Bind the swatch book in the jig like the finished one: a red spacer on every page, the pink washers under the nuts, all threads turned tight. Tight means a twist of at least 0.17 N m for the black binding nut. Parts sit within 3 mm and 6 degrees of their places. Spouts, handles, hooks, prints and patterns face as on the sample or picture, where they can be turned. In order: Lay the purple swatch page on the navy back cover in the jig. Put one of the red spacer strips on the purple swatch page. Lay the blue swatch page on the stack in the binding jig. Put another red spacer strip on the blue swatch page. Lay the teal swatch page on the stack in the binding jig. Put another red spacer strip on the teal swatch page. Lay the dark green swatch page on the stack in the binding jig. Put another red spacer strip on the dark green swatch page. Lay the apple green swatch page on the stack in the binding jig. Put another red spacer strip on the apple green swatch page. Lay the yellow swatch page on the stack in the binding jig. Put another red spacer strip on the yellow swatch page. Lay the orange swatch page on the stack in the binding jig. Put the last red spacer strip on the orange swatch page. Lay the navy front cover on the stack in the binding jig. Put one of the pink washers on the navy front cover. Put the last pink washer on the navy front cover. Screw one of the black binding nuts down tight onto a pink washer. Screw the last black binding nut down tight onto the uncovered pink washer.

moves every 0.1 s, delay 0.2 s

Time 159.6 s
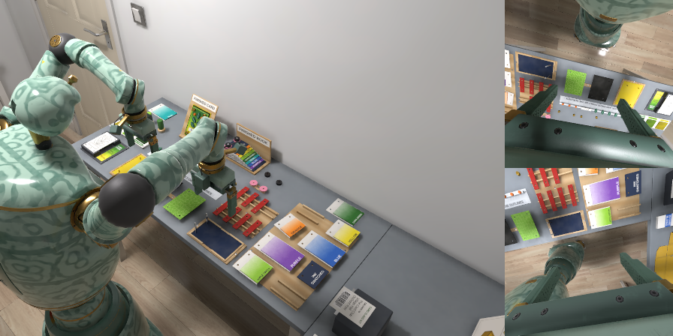C542 R475698433500600500576500435110e446628368 L416707493500600499424500565110e359642538

hold
L497500504500502500500
L493502511501505500500
R499499500 L486504522501510500500
L479507533500516500500
L475508541500520500500
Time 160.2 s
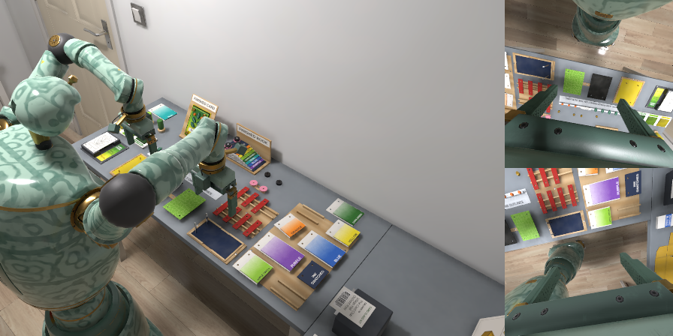C542 R475698432500600500576500435110e446628368 L411708499500600500432500573110e355644542

L473509544500521500500
L473509544500521500500
L473509544501521501500
L473508544501521501500
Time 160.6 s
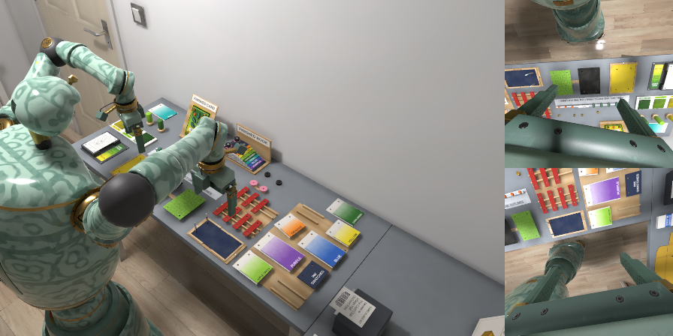C542 R475698433500600500576500435110e446628368 L400712518501600499458501591110e339654555

L473508544501522501500e462529515
L472509544501522501500
L473509545500521500500
L473509545500521500500
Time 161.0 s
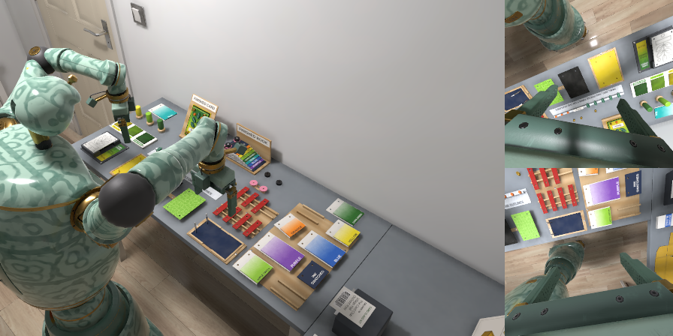C542 R475698433500600500576500435110e446627368 L390715535500600500485500599110e322666561

L473509545501521501500
L473508544501521501500
L474508543501521500500
L479507535501517500500
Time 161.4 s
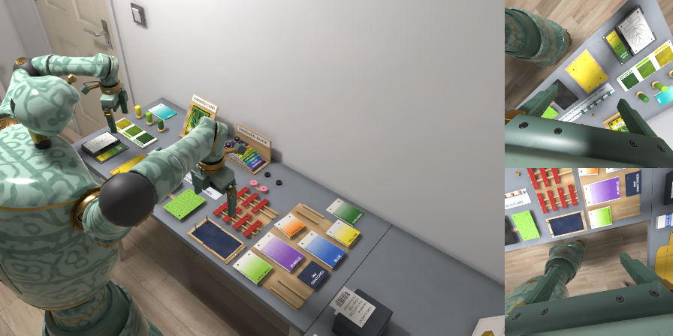C542 R475698433500600500576500435110e447627368 L378719555500600499516501599110e307676561

L485504524501511501500
L492502514501506501500
hold
hold
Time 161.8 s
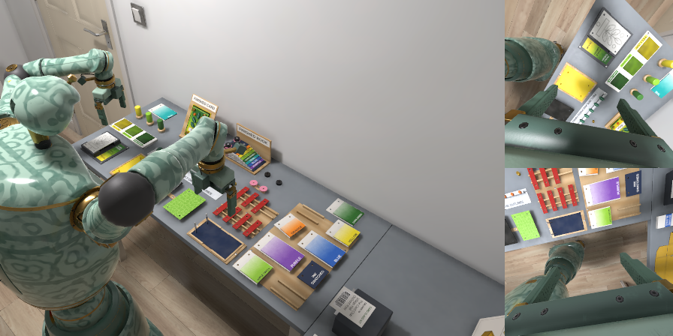C542 R475698433500600500576500435110e446627368 L371722566500600500535500594110e300680560

L500499499500500500500
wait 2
R501500500
R503501501502500499500
R506501503504499497500
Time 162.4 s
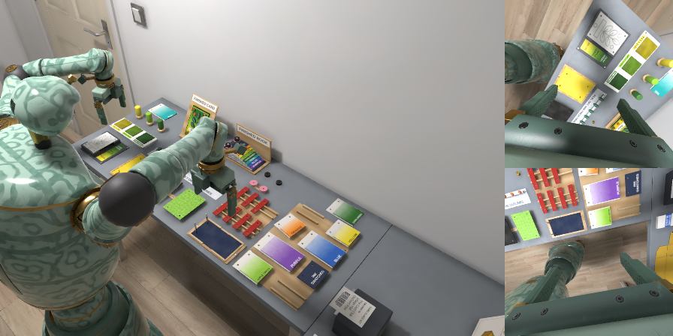C542 R475698433500600500576500435110e447627368 L371722566500600500535500594110e300680560

R510501504505498496500e501506495
R513502506507498495500e501506494
R516502508509498494500e503508492
R519501509510497492500e504511490
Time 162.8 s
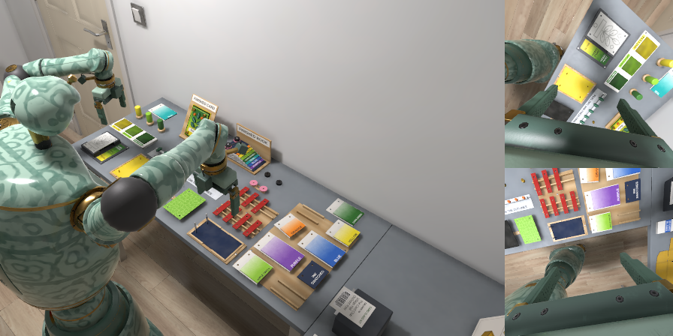C542 R479699434504600506577501437110e447630366 L371722566500600500535500594110e300680560

R523501511512496491500e505513489
R525500514513494489500e506515488
R527498516514493487500e507516487
R528496518516492486500e508519486
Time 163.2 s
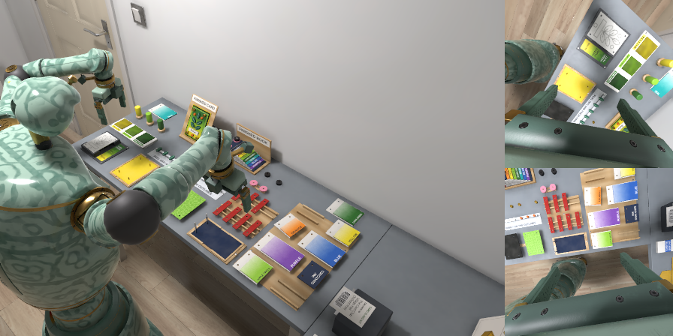C542 R488699439515596523581502441110e450635361 L371722566500600500535500594110e300680560

R529492520517491484500e508521486
R529489521517490482500e509522487
R528485523518488479500e510524487
R527480524518487477500e510526488
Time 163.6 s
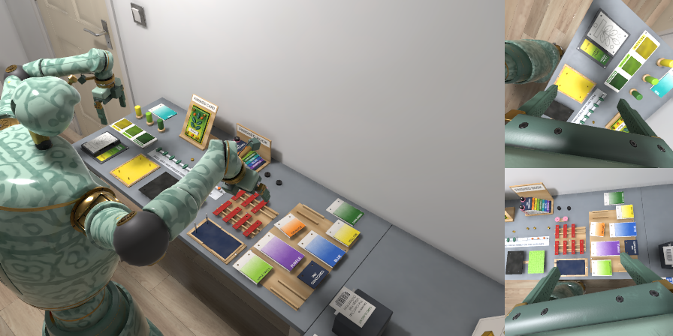C542 R502697448532581549588494453110e454644355 L371722566500600500535500594110e300680560

R525475523518486475500e511528490
R523471523517485472500e512529491
R519468522516485469500e513529494
R515466519515485467500e513529497
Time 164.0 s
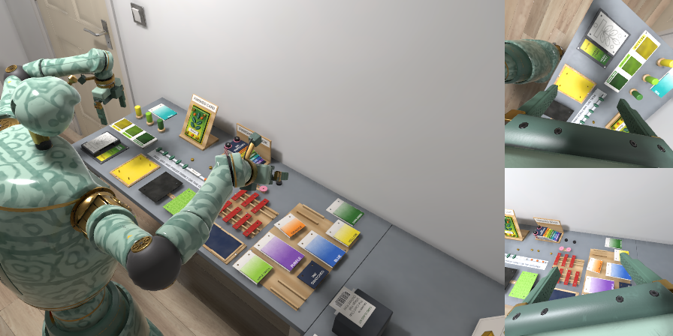C542 R513687458543551575590471468110e459656351 L372722566500600500535500594110e300680560

R511465518514485464500e513530498
R505466517512486462500
R498468516510486461500
R492471516509485459500
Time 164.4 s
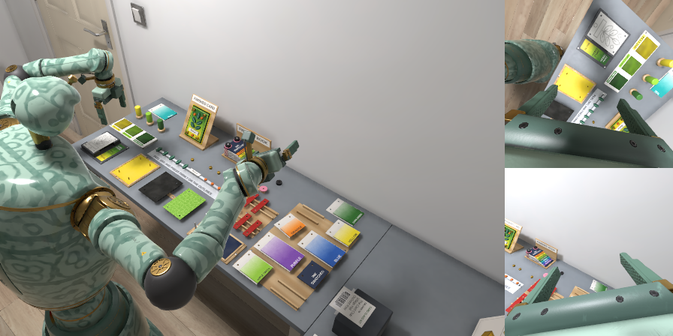C542 R518673466541512591571434477110e465668351 L372722566500600500535500594110e300680560

R484476517508485458500
R476483519508485457500e519531513
R469490520507484457500e520530517
R462498521505483456500
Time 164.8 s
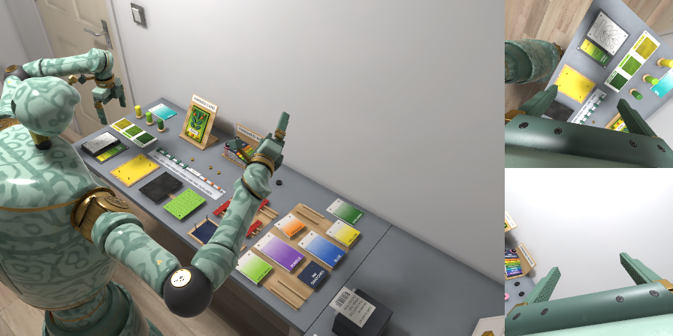C542 R513664473521485597531407479110e472679355 L371722566500600500535500594110e300680560

R458508521504483457500
R456515520504482457500e519516525
R455523519503481457500e518511527
R456531517501480457500e516506527
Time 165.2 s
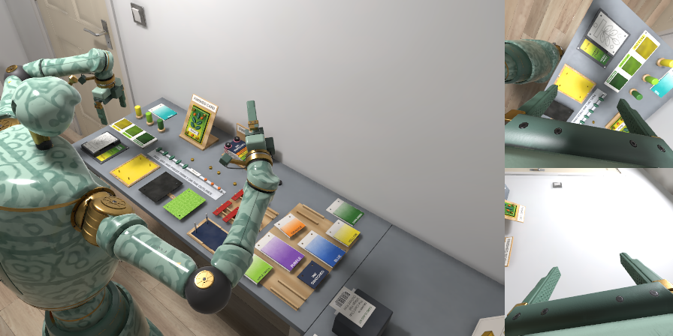C542 R497664482483476596475407472110e480688364 L371722566500600500535500594110e300680560

R459538514499479458500
R464543512498478459500
R470546509497478461500e513500531
R477548505496479462500e511495530
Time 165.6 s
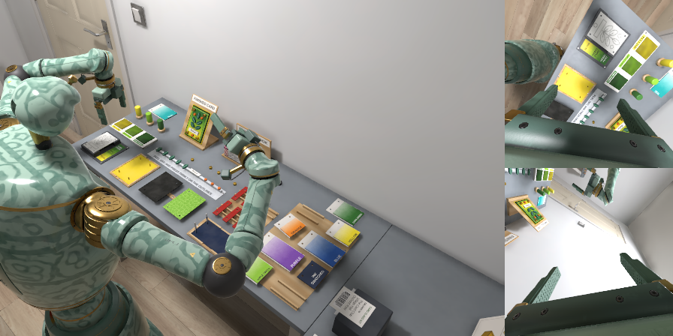C542 R478678490446498584434438457110e486691377 L372722566500600500535500594110e300680560

R485547502495479463500e509492528
R493545500493480465500e508491529
R501542499492481466500e507490529
R508538497491482468500e505489527
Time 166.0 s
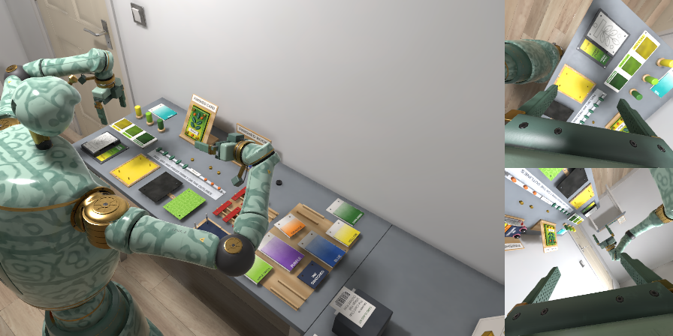C542 R469701492433543560428479434110e491688389 L371722566500600500535500594110e300680560

R513532495490483470500
R517526494490485472500
R521521495490487474500
R523515495490488476500
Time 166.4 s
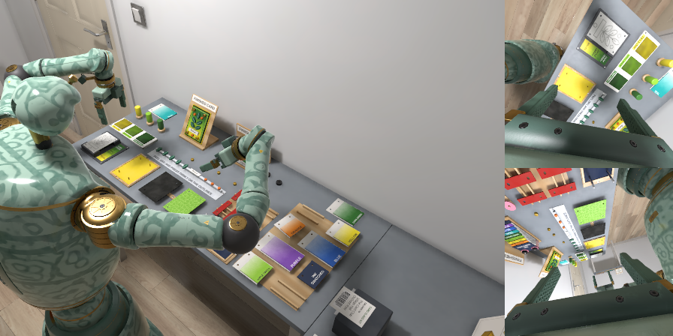C542 R473714491445574539440497420110e492683400 L371722566500600500535500594110e300680560

R523510494490490478500
R522505494490492480500e499489517
R521502495491493482500e499492516
R520500496492495484500
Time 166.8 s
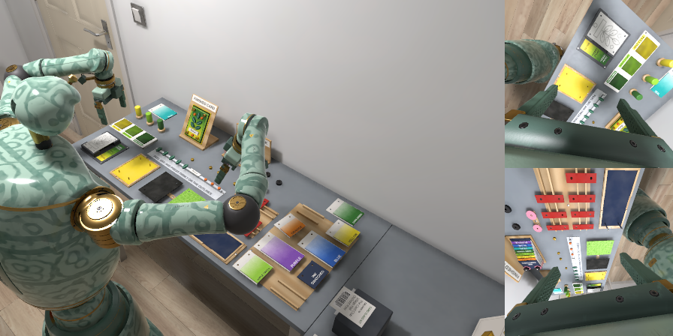C542 R483721489469593519454503411110e492677408 L371722566500600500535500594110e300680560

R518498497493496486500
R515496497494497489500
R512495497495498491500e498493507
R509496498496498493500e499498505
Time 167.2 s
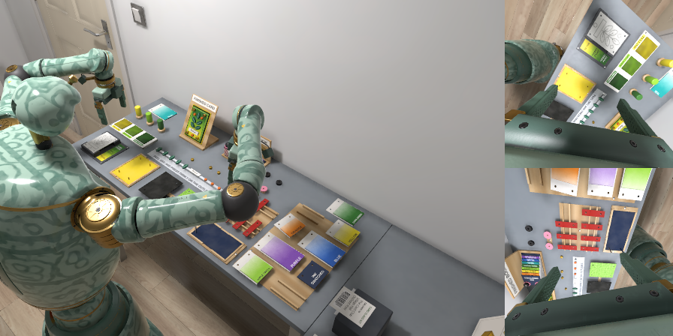C542 R491720487490599506462502407110e491672412 L372722566500600500535500594110e300680560

R506497498497499495500
R504499499498499497500
hold
hold
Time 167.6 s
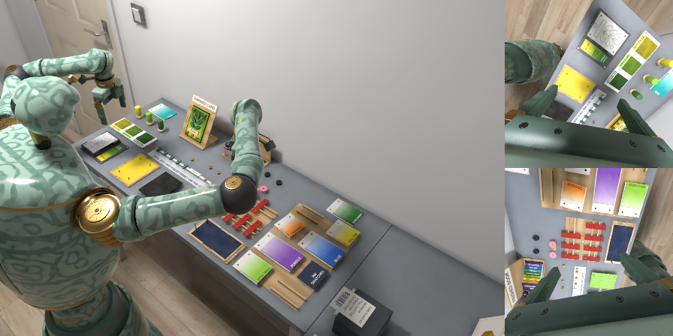C542 R495719487499600500464500407110e491671414 L372722566500600500535500594110e300680560

R499499499
hold
R500502500 L500502500
R500509500e502507501 L500509500e500508502
R500518500e504516501 L500517501e501517504
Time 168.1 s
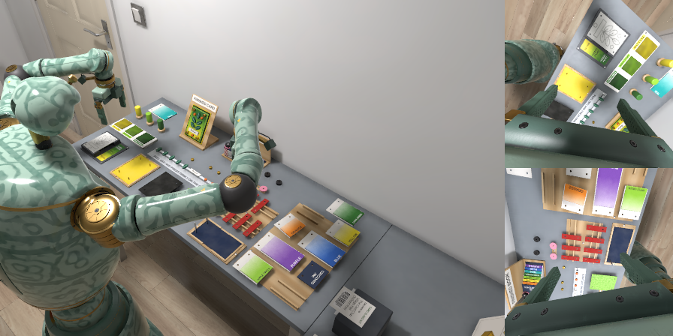C542 R495719487500600500465500406110e491671414 L372722566500600500535500594110e300680560

R501525501499500500500e506523501 L501524501499500500500e501524505
R501526501e506524501 L501526501e500525505
R499524499e506524500 L499525499e500525505
R499520498e506523499 L499520498e500523505
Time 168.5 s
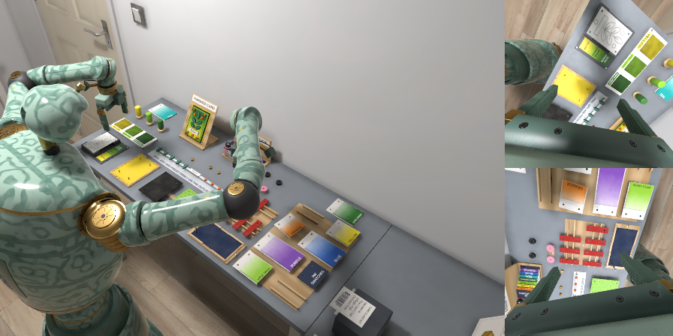C542 R495731487500600499465499406110e493680415 L372734567500600499535501594110e300690562

R499513499e505519499 L499513499e500518504
R499504499501500500500 L499505499501500500500e499509502
hold
hold
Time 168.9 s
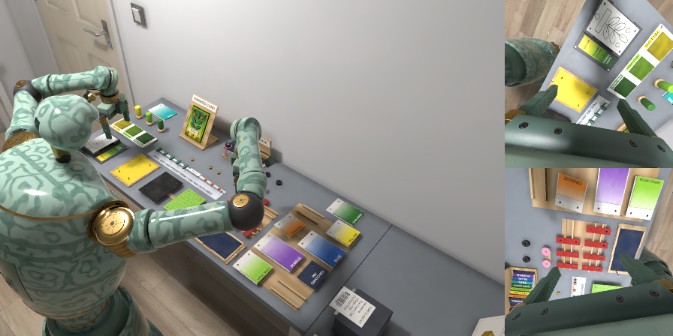C542 R495736487500600500465500406110e495688414 L372738567500600500535500594110e300697564

hold
hold
hold
B502502495
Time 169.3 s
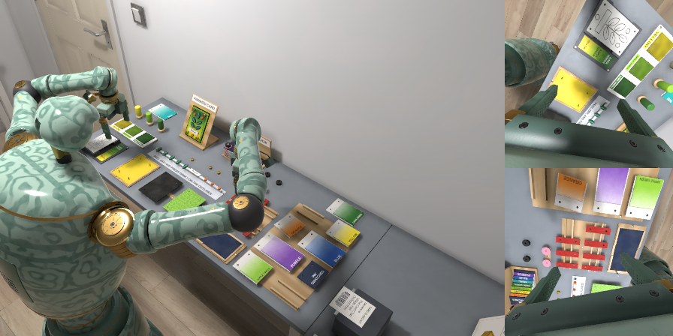C542 R495736487500600500465500406110e495688414 L372738566500600500535500594110e300697564

B506506485
B511510472
B515513462
B518516455
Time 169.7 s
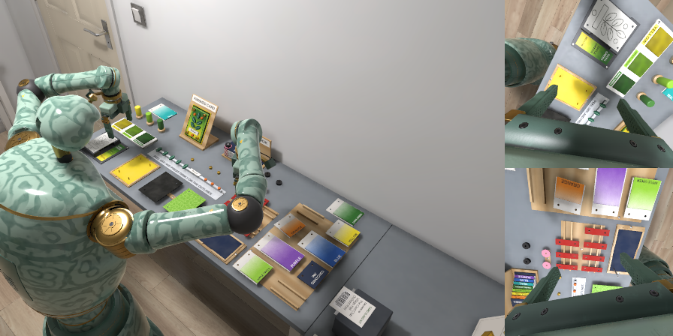C542 R497735484500600500461500408110e494688411 L377738569500600500539500592110e306697569

B521519449
B522520446
B522519445
B521518448
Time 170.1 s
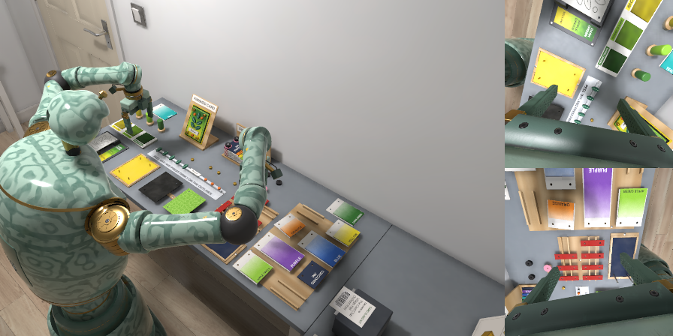C542 R503736474500600500448500415110e490688403 L397738575500600500552500585110e327697587

B519516454
B515514462
B511510472
B506506484
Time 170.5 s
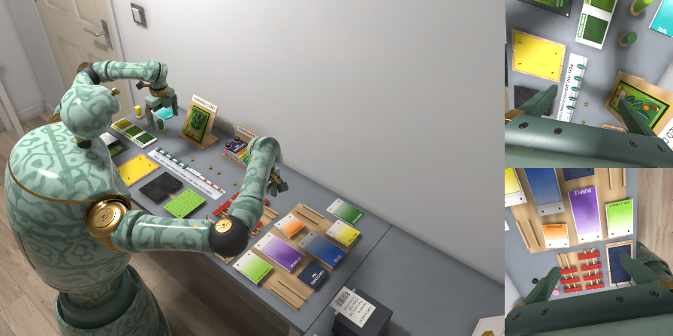C542 R508736463500600500436500423110e485688395 L418738579500600500563500577110e349697600

hold
hold
hold
hold
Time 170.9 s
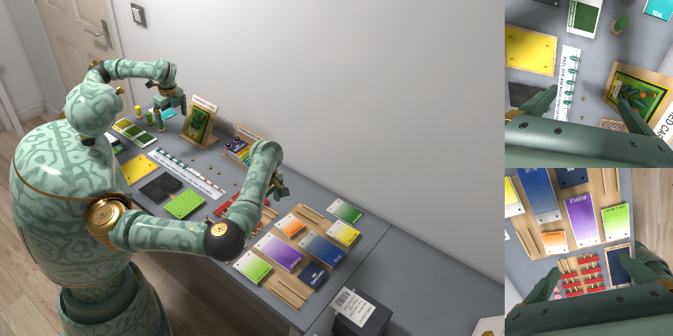C542 R509736461500600500434500425110e483688393 L421738579500600500566500575110e354697602

hold
hold
R500508500500500500494
R501519500500500500482
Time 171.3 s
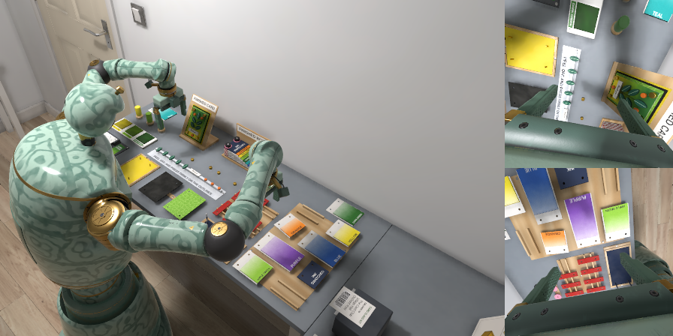C542 R509736461500600500434500425110e483688393 L421738579500600500566500575110e354697602

R502533499500501499500
R501543499500501499496
R501547499
R501544500
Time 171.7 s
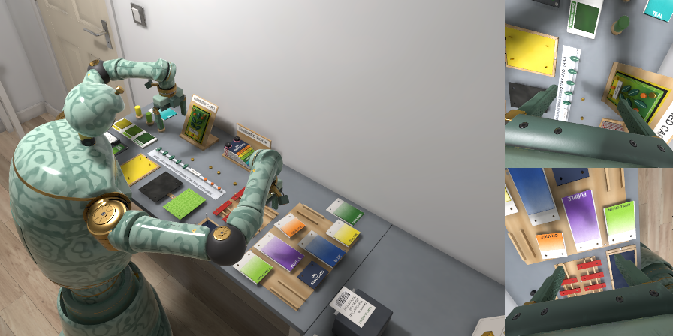C542 R510752461500600500433500425088e484694393 L421738579500600500566500575110e354697602

R500534500
R499523499
R499511499
hold
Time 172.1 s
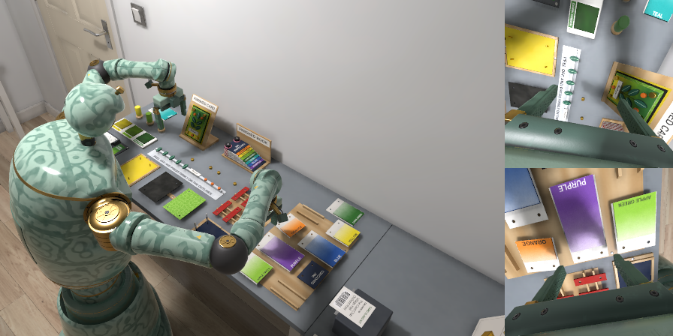C542 R510764461500600500433500426088e485702393 L421738579500600500566500575110e354697602

hold
hold
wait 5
R499503499
R499508498
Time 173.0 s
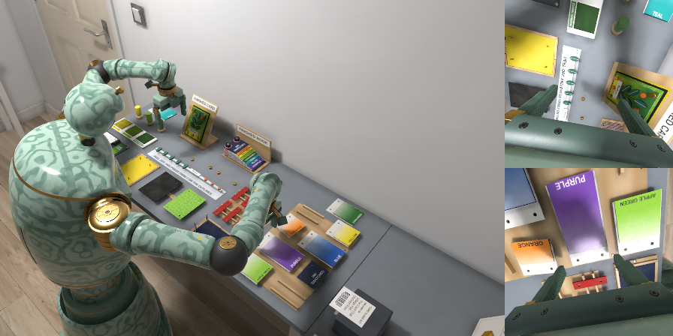C542 R510765461500600500433500426088e485702393 L421738579500600500566500575110e354697602

R499513498
R500514498
R500512499500499500500
R500508499
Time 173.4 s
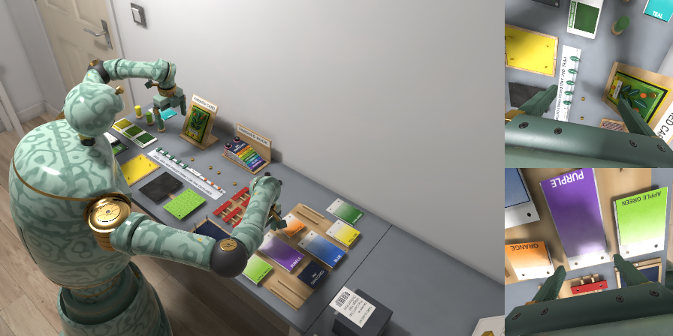C542 R510770460500600500433500426088e485704393 L421738579500600500566500575110e354697602

R499504500
hold
hold
R500499500500500500487
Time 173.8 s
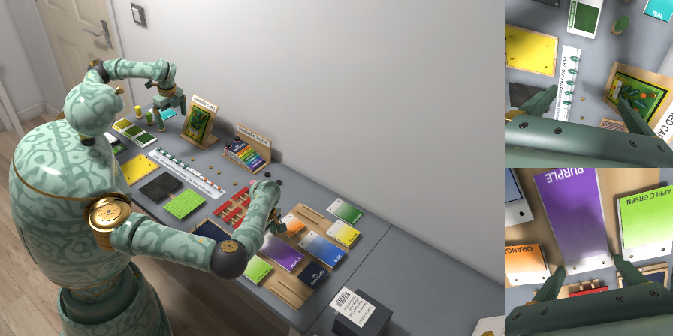C542 R510773460500600500434500425088e485705393 L421738579500600500566500575110e354697602

hold
hold
hold
hold
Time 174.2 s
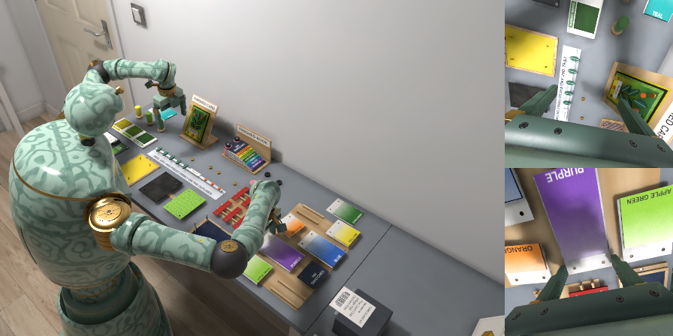C542 R510773460500600500434500425080e485705393 L421738579500600500566500575110e354697602

hold
R500492499
R499481499
R497467500
R492458502
R476466506
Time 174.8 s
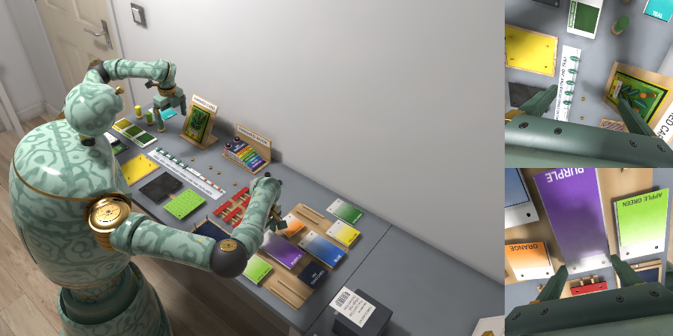C542 R509762460501600500434500425080e485702392 L421738579500600500566500575110e354697602

R459482510
R450494512
R448499512
R447501512
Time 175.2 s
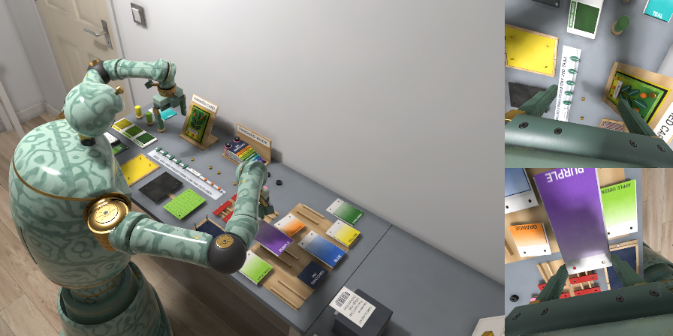C542 R495755464501600500434500425080e485698392 L421738579500600500566500575110e354697602

R447501513
R448502513
R451502512501501500500
R462501509
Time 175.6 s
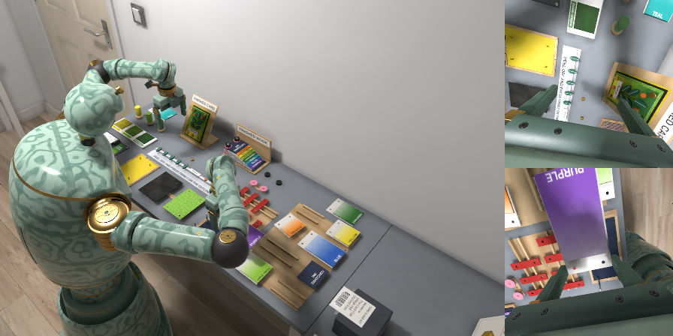C542 R472756469501600499434500425080e487699399 L421738579500600500566500575110e354697602

R475500505
R487501502
R495501501
hold
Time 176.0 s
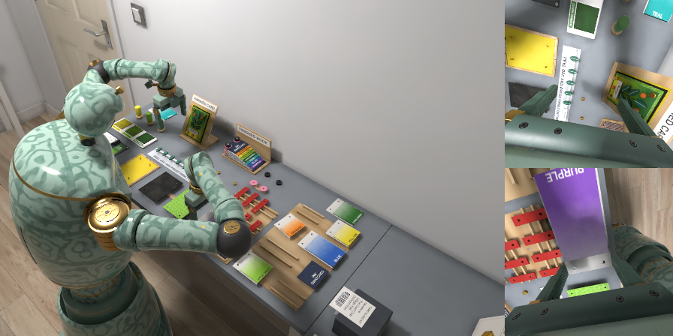C542 R461756472501600500433500426080e488700405 L421738579500600500566500575110e354697602

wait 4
R499500500
R497501501500499500500
R496501502
R496501503
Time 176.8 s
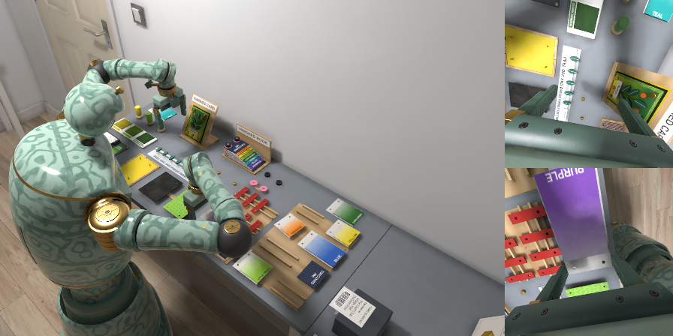C542 R460757472500600500433500425080e488701405 L421738579500600500566500575110e354697602

R496502503
R496502502500499500500
R496502502
R495502502
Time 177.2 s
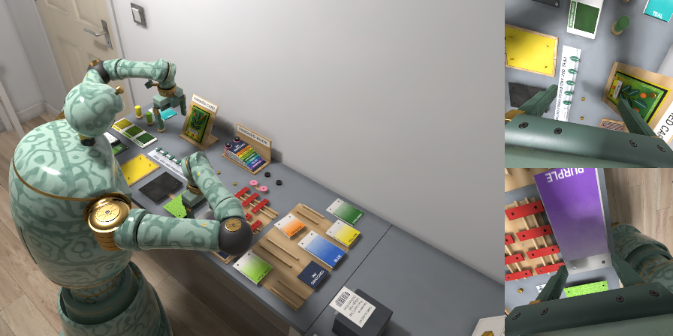C542 R459758474500600500434500425080e488701407 L421738579500600500566500575110e354697602

R496503502
R498504501
R499505500
R499505500
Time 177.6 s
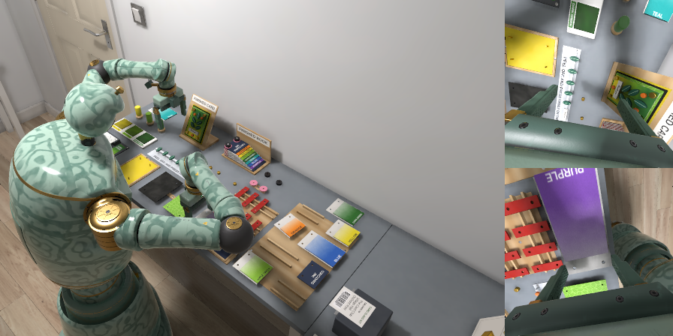C542 R457759474500600500435500424080e489702409 L421738579500600500566500575110e354697602

R499505500
R500505500
R500504499
R500504499
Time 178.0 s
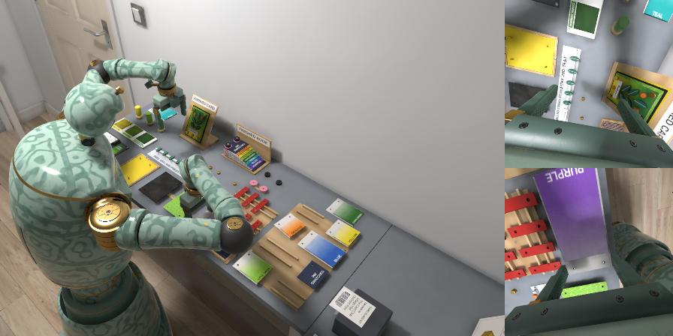C542 R457762474500600500435500424080e489704409 L421738579500600500566500575110e354697602

R500505500
R500505500
R499503499
R500499500
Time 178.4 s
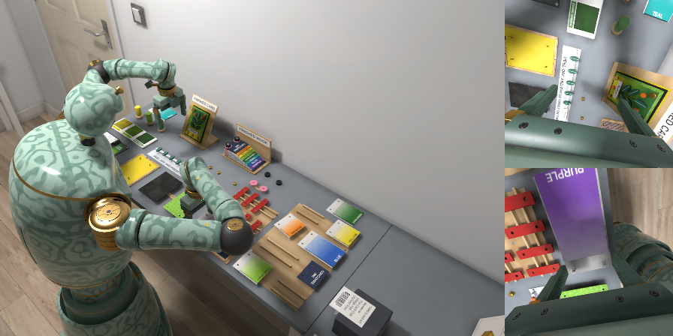C542 R457764474500600500435500424080e489705409 L421738579500600500566500575110e354697602

hold
hold
R499500499
hold
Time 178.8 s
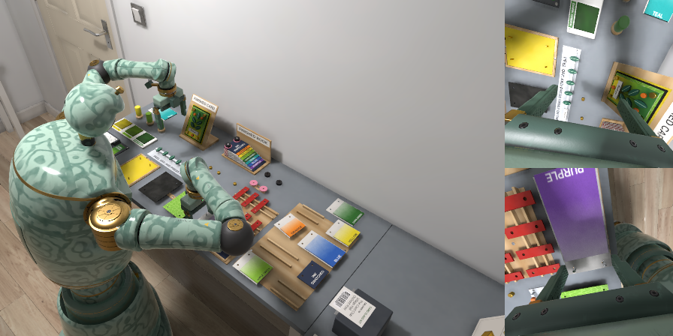C542 R457763475500600500435500424080e489705409 L421738579500600500566500575110e354697602

hold
hold
R499500499
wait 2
R500500499
R500500500
R499501501
R499502501
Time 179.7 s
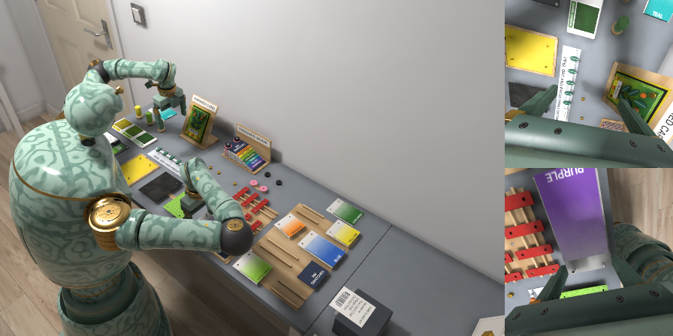C542 R457764474500600500434500424080e489705409 L421738579500600500566500575110e354697602

R500502500
R500500500500500500500
hold
hold
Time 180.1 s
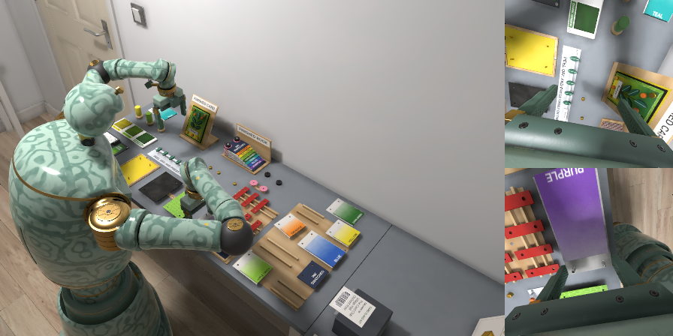C542 R457764474500600499435499424080e489705410 L421738579500600500566500575110e354697602

R499499500
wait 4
R500500499
hold
R500500500
hold
